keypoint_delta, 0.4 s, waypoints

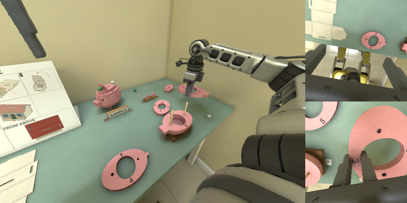R 186 266 460, 0 100 1, 57 -1 82, 18. L -213 20 126, 0 100 0, 82 0 57, 110. Base. Head -35 35. Camera 368, 0 57 82, 100 0 0

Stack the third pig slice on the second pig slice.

R473464472494501521508501477 L500500500 B500500500 E501500
